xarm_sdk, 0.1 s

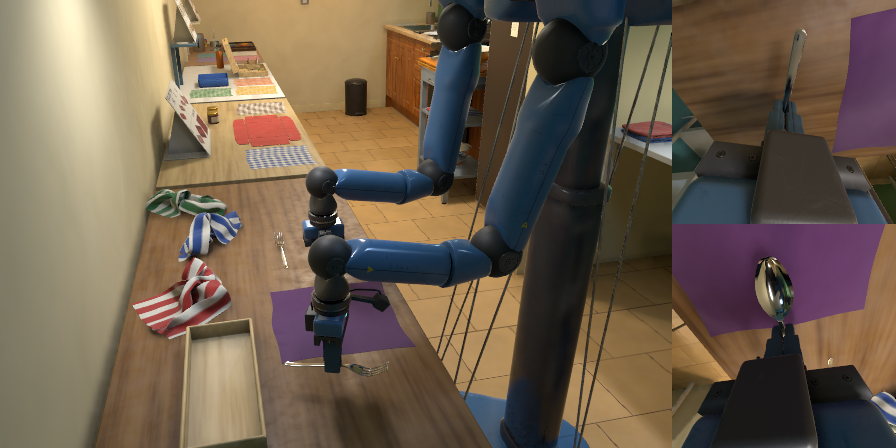R 438 -123 862, 0 0 -100, 100 -4 0, 6. L 492 246 867, 0 0 -100, -36 -93 0, 7. Base. Camera 647 1065 1540, -18 -89 -42, -98 21 -2
right.set_servo_cartesian([437.7, -123.1, 861.6, 179.9, 0.1, 87.7])
right.set_gripper_position(55)
left.set_servo_cartesian([492.2, 245.5, 867.2, -179.9, 0.0, -20.9])
left.set_gripper_position(60)
base.move(0.0, 0.0, 0.0)

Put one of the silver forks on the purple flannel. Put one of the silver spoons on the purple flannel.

right.set_servo_cartesian([451.2, -85.8, 859.3, 179.9, 0.1, 88.2])
right.set_gripper_position(43)
left.set_servo_cartesian([486.1, 244.8, 866.9, -179.9, 0.0, -12.4])
left.set_gripper_position(43)
base.move(-0.1, 0.0, 0.0)
